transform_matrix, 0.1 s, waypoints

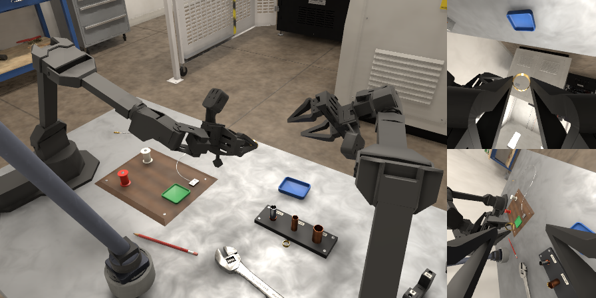R 453 -94 210, -36 79 -49, 61 -19 -77, 66. L 364 -20 176, 87 -27 -42, 16 95 -26, 23. Camera -173 -497 679, 55 59 -58, 71 -71 -5
right matrix: 0.703 0.610 -0.365 0.453 0.580 -0.195 0.791 -0.094 0.412 -0.768 -0.491 0.210; gripper: 0.066
left matrix: -0.465 0.165 0.870 0.364 -0.161 0.950 -0.266 -0.020 -0.870 -0.264 -0.416 0.176; gripper: 0.023

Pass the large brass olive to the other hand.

right matrix: 0.744 0.526 -0.412 0.456 0.558 -0.149 0.817 -0.088 0.368 -0.838 -0.404 0.231
left matrix: -0.390 0.252 0.886 0.360 -0.058 0.953 -0.297 -0.022 -0.919 -0.167 -0.357 0.183; gripper: 0.019
